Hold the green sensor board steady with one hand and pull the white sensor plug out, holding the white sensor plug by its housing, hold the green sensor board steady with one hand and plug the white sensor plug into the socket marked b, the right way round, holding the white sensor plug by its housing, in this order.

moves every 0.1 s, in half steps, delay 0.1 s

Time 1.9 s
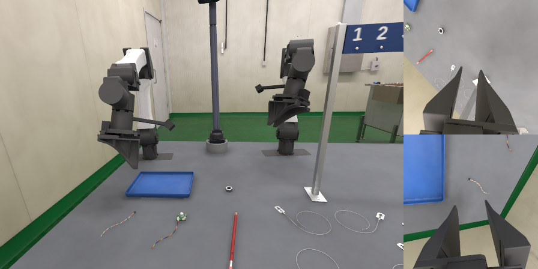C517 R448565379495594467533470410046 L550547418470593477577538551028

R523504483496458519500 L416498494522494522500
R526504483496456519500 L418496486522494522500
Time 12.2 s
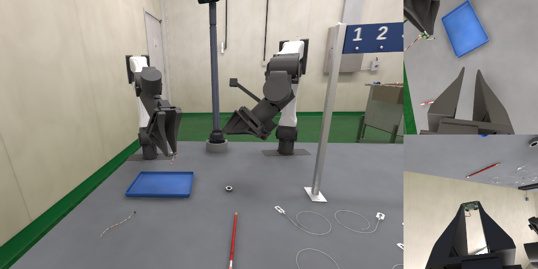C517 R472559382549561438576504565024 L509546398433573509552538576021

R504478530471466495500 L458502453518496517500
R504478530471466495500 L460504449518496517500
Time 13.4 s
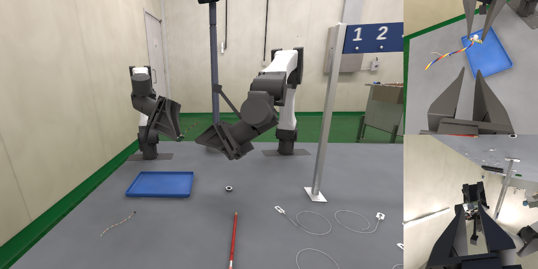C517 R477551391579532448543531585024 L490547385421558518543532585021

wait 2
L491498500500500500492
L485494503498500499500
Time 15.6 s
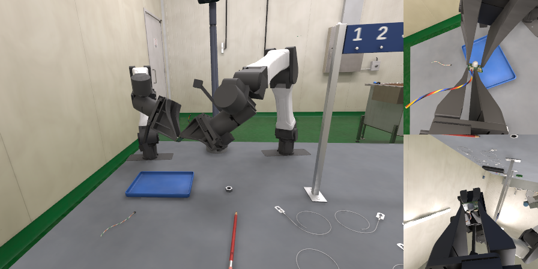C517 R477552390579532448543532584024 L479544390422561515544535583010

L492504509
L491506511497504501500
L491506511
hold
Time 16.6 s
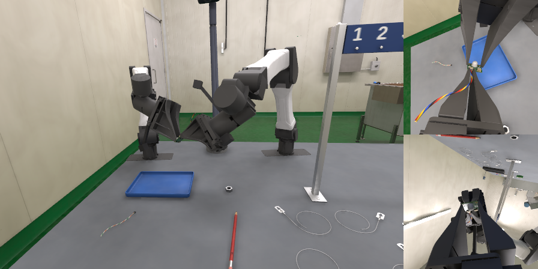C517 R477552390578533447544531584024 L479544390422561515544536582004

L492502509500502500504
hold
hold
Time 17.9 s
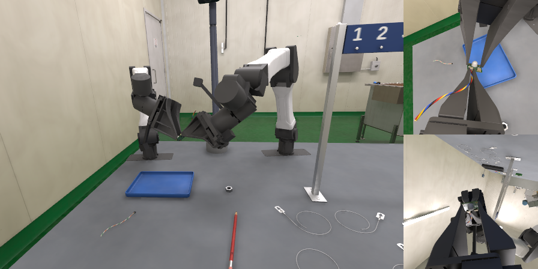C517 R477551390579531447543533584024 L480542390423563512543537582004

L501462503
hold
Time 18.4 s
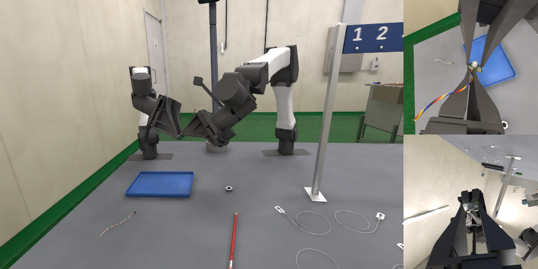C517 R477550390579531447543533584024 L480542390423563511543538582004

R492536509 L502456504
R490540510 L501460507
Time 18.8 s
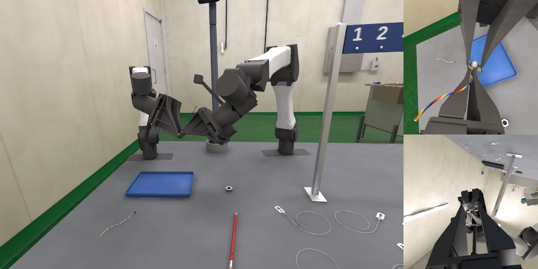C517 R478549390580529447542535584024 L481540389423564509542539582004

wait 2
R485544510 L501458505494502510500
R485544510 L501454505
L501452505492502509500
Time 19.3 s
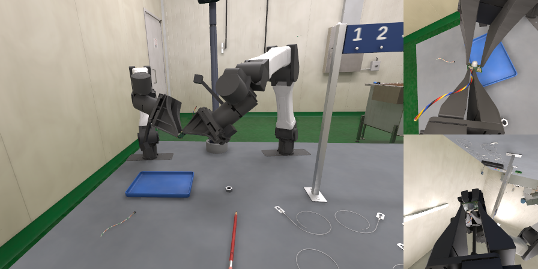C517 R478549390580529448542534584024 L481540389424564508542539582004

R482546511 L502450504
L500450504491502511500
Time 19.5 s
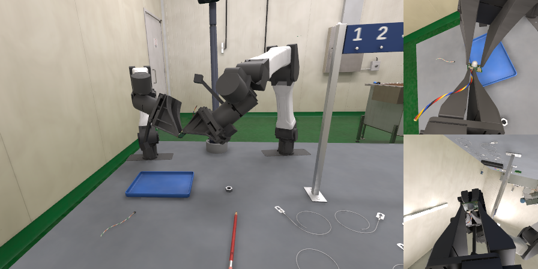C517 R478549390580529448542534584024 L481540389424564508542539582004

R490532506 L499460506
hold
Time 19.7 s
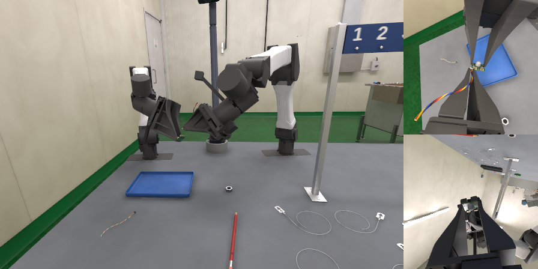C517 R477552391579533449543530585024 L481537390423563507541541581004

hold
hold
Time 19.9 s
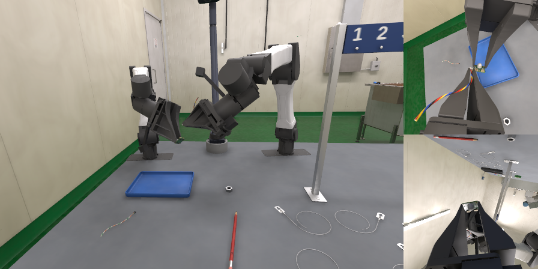C517 R477553391579534448543530585024 L481535389422562506541543580004

L500506509506504501500
L501526514512506500500
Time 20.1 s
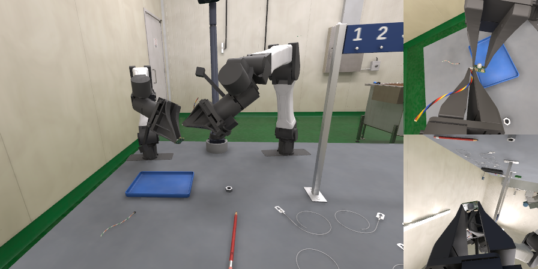C517 R476553391579534448543530585024 L481535390422562506541543580004

L504546514515506497500
L503558515518506496500
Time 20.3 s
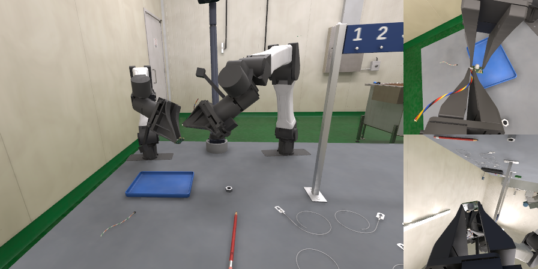C517 R476553391579534448543530585024 L482537391422562509542541581004

L502552513516506496500
L501536510
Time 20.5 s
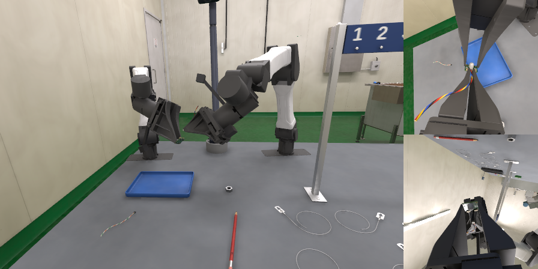C517 R476553391579534448543530585024 L482542392423562514544536582004

L501520505505502499500
hold
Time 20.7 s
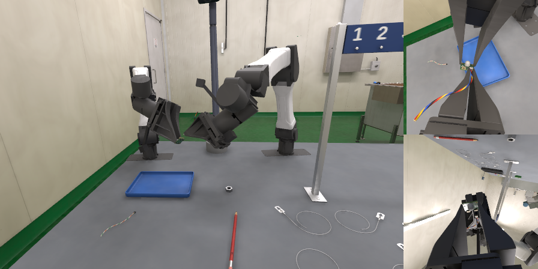C517 R476553391579534448543530585024 L482544393424562516545534583004

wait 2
L501510498
L500512496
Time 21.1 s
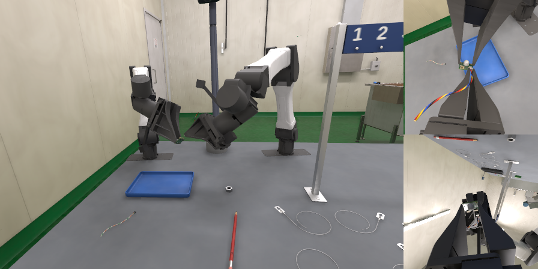C517 R476553391579534448543530585024 L482544393424563516545533583004

L498512496501500503500
L498510496
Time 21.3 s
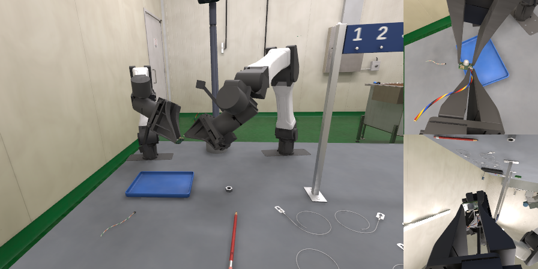C517 R476553391579534448543530585024 L482545393424563516545533583004

hold
hold
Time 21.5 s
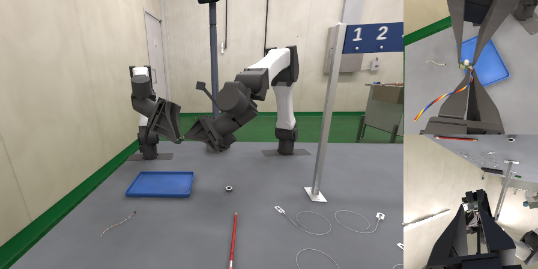C517 R476553391579534448543530585024 L481546393423562516545534583004

hold
L500508500501500498500
R498508503503502502500 L499512502
R501504503502500501500 L500516500502498497500
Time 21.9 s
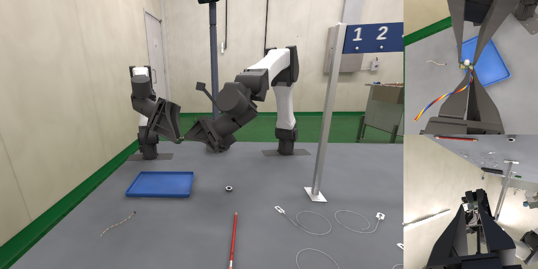C517 R476553391579534448543530585024 L481546393423562516545534582004

R502498501498498499500 L499520502503498495500
R504492500497498498500 L499520502
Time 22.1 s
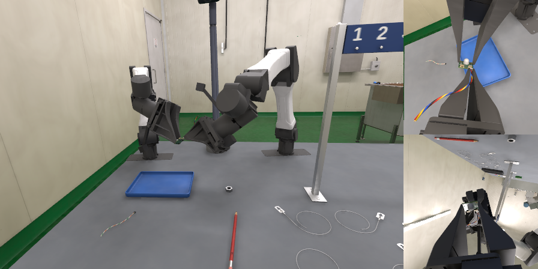C517 R477553391578534448543530585024 L481547393423562516545534583004

R512484500495496497500 L496520502
R510482499 L497520501
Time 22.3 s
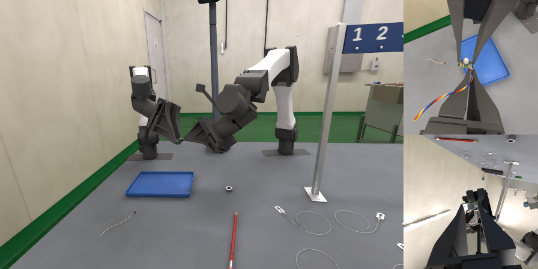C517 R477554391578534448543530585024 L481547393424563516545533583004

R510480499493494496500 L499518502503500495500
R512480500493494496500 L501518503
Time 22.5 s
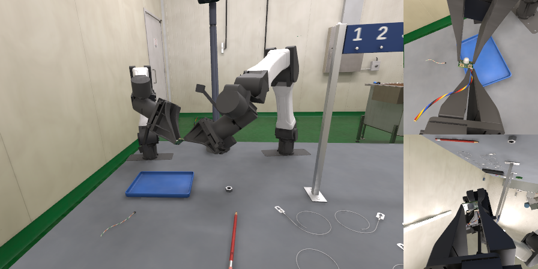C517 R476554391578534448544530585024 L481548393423562516545534583004

L499518502
hold
R511478497
L499516502
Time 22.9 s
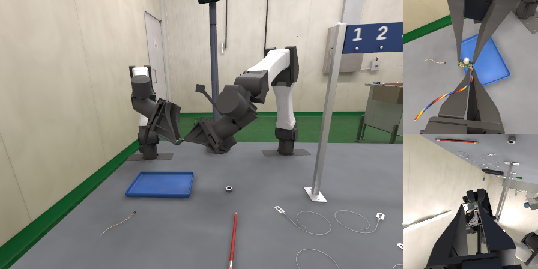C517 R476554391578534448544530585024 L481548393424563516545533583004

R512480500 L497510501502500497500
R513482501496494495500 L495504501501502498500
R512484502 L495502501500502500500
R511486504498494496500 L493498501
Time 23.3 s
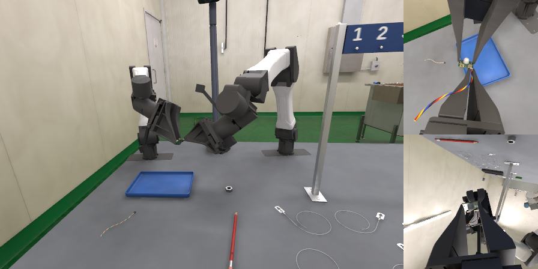C517 R477554391578534448543529585024 L481547393424563517545533583004

hold
hold
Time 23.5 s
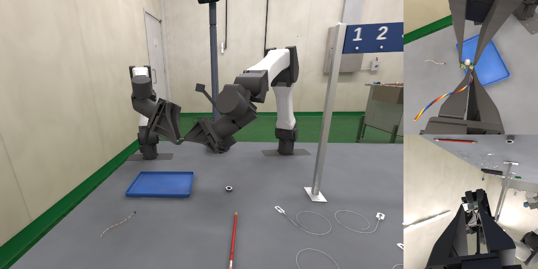C517 R477554391579535449543529585024 L481547393424562517545533583004

L495502501497500501500
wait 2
R508478493492496498500 L495508509501502498500
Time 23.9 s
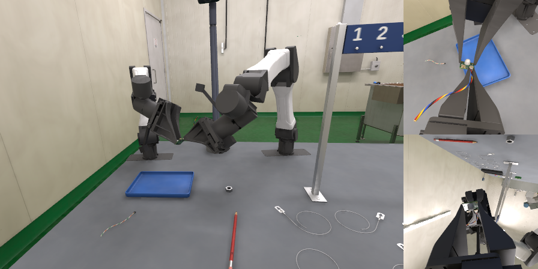C517 R477554391578535448543529585024 L481547393424562517545533583004

R507472488488498498500 L496512516502504497500
R503470486488498498500 L494512519504504498500
R503470483486500497500 L493510524504506498500
R503472483 L492510526505508499500
R501470482485500498500 L493508528
hold
L493508528
hold
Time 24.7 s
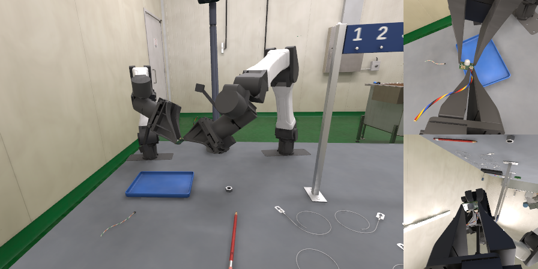C517 R477553391579534449543529585024 L481547393424562517545533583004

hold
R517450487481494494500 L494528519506504494500
R528428491475486488500 L496546511505502487500
R535408490467482486500 L494560515507502483500
R544386491460478482500 L491576520509502480500
R553364491452474480500 L490590526508502477500
R560346495444470477500 L488602530510504474500
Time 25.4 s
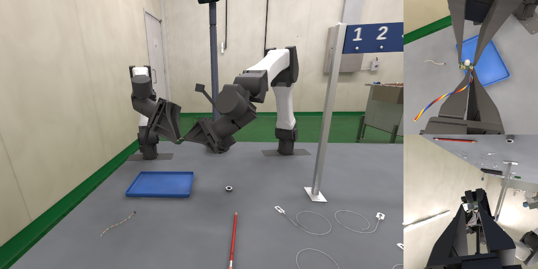C517 R477553391579533449543529586024 L480548393424563517546533583004

R560344495442468476500 L488604530
hold
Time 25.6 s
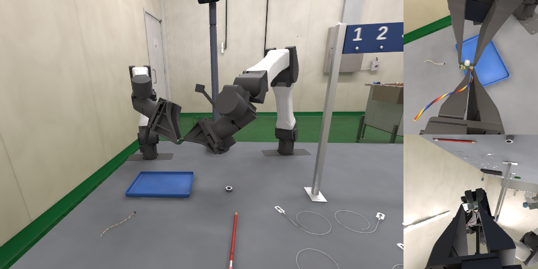C517 R477553392579534449543529586024 L480548394424563517546532583004

R560342492
L489600528
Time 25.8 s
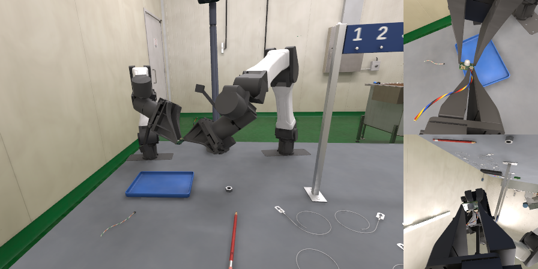C517 R477553392579534449543529586024 L480548394424563518546532583004

hold
hold
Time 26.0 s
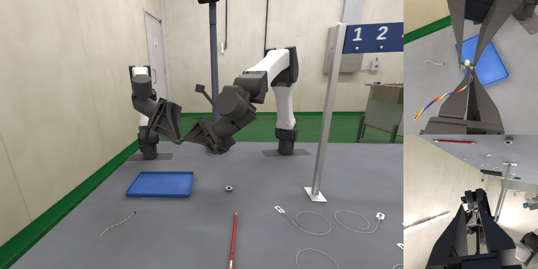C517 R477553392579534449543529586024 L480548394424563518546532583004

R550368489450474479500 L490584522508502477500
R538394485459480483500 L491568516505500482500
R528420486468484487500 L495552509503500486500
R520446486478490490500 L496534502501500489500
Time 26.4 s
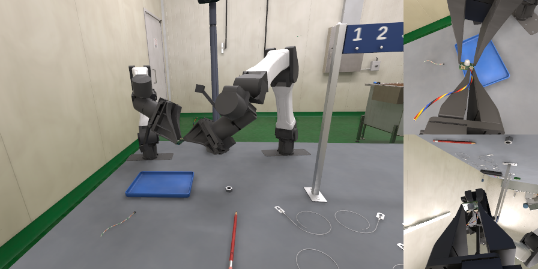C517 R477554392579535449543528586024 L480548394424562518546532583004

R509472489487496495500 L499516497499498495500
R498496492495500497500 L502498492498498499500
R494508494500502500500 L503490490497498501500
R492516498502502501500 L503484490
R494514499 L501488494
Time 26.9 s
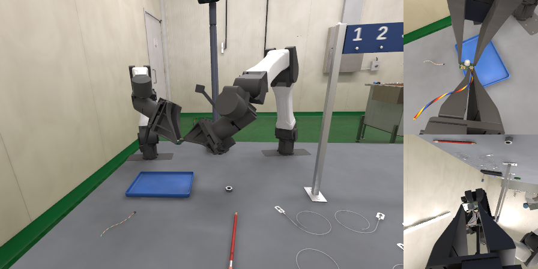C517 R477554391578536449543529586024 L481547393423562517545533583004

R496510500500502500500 L500492496
R496510500
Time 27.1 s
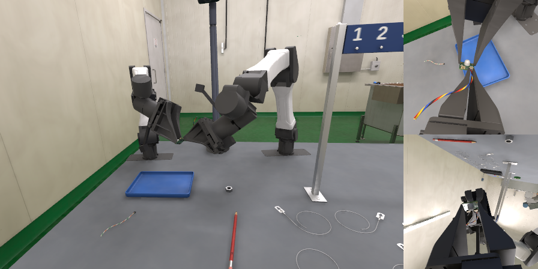C517 R477554391578535449543529585024 L481547393424562517545532583004

hold
hold
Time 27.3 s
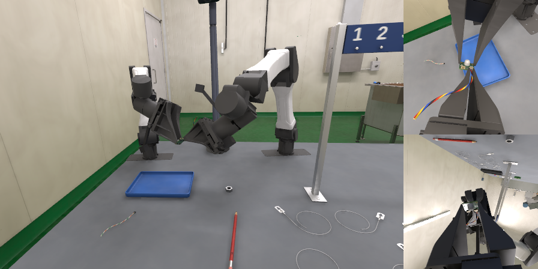C517 R477554391578535448543529585024 L481547393424562517545532583004

L499492497497500501510
L499492497497500501509
hold
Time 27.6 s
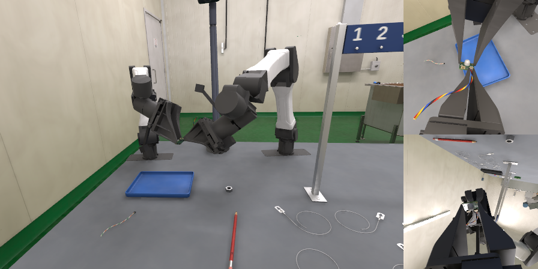C517 R477554391578535448543529585024 L481547393424562517545533583011

hold
L502494497
hold
L510494494
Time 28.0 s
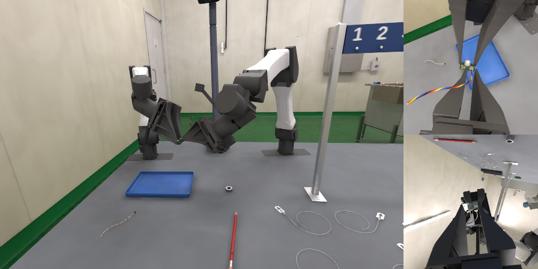C517 R477554391578535448543529585024 L481547392424562517545533583013

L519494490
L531492486499500502505
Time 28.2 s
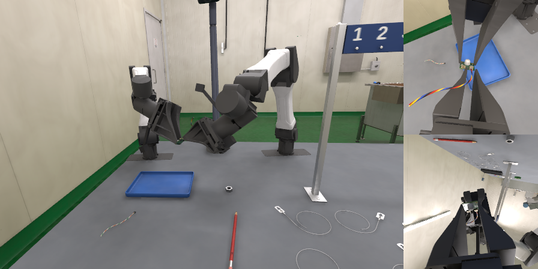C517 R477554391578535448543529585024 L482547392424563517545533583013

L541488480
L549484479499500502506
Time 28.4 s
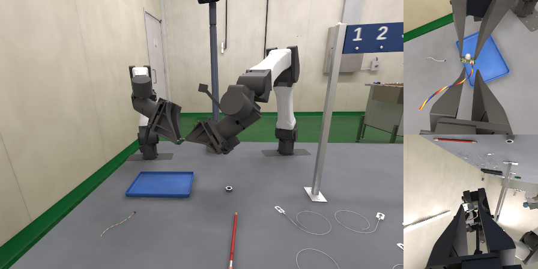C517 R477554391578535448543529585024 L484547391424563517545533583018

L553480480
L546480485
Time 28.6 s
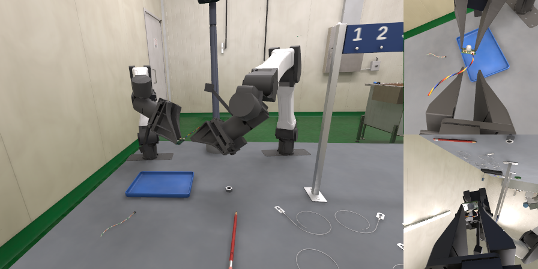C517 R477554391578535448543529585024 L489547389424563517545533583024

L528484491
hold
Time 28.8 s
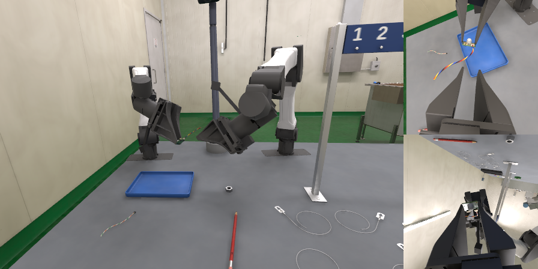C517 R477554391578535448543529585024 L493545387424563516545533583024

hold
hold
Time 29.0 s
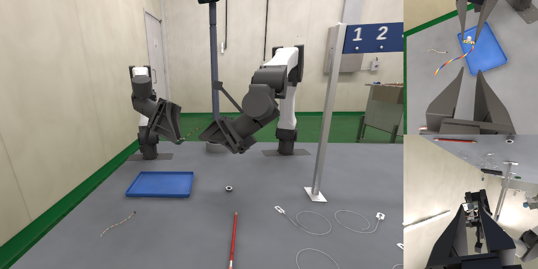C517 R477554391578535448543529585024 L493545387424563517545533583024

R481506505506504501500 L517494498
R467504509508508502500 L533498498
R465506501516516504500 L550500510494500499500
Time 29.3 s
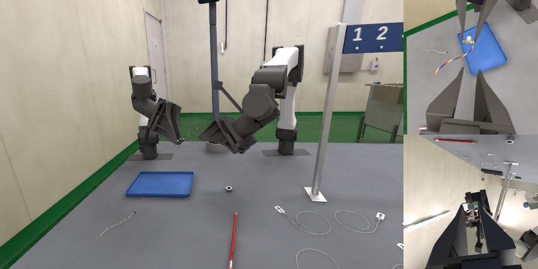C517 R476554391578535448544529585024 L494545387424563516545533583024

R476502486522524506500 L558502528491502492500
R485504473527532506500 L557498546485504487500
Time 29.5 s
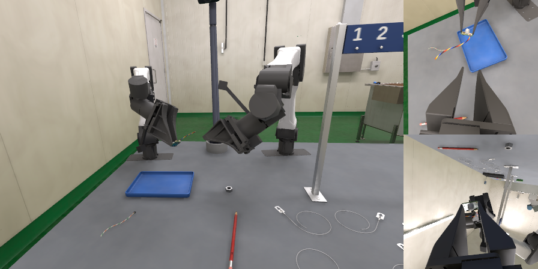C517 R473556392575539447547525585024 L498546387424563515545534583024

R490510465528536507500 L552496557480504482500
R495516468528536507500 L551498559479504481500
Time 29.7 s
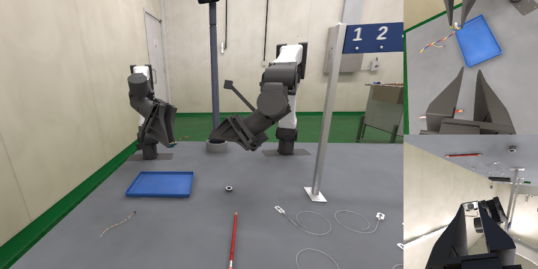C517 R471556390570545444554520582024 L503546390426566514547536581024

R498518467529536505500 L553500556480504479500
R495518468529536505500 L545502546485506482500
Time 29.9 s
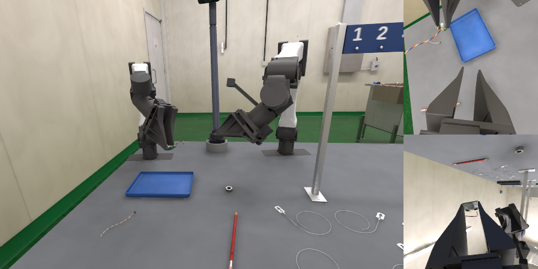C517 R470557387562551441562514577024 L507545396430571510550538578024

R495518468529536505500 L534502538489504487500
R495518468529536505500 L519502523
